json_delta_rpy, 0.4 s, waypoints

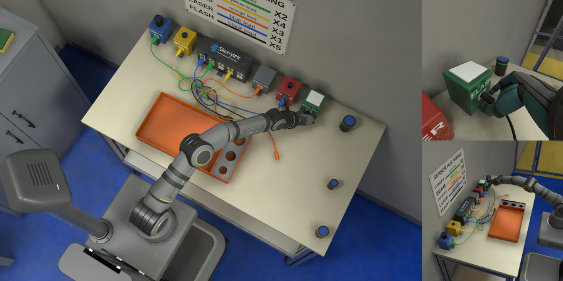R 692 -276 44, 57 12 -81, 19 -98 -1, 15, tips 13 20 105, 13 59 105, 5 36 59. Base. Camera -41 -344 1619, 28 20 -94, 50 -87 -3

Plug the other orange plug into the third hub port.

{"arm": {"position": {"x": -35.8, "y": 0.3, "z": 44.8}, "thumb": {"thumb_x": -0.3, "thumb_y": -0.3, "thumb_z": 0.0}, "index": {"index_x": 0.0, "index_y": -0.6, "index_z": 0.0}, "middle": {"middle_x": 0.0, "middle_y": 0.9, "middle_z": 2.9}}, "base": {"forward": 0.0, "left": -0.3, "turn_left": 0.0}}
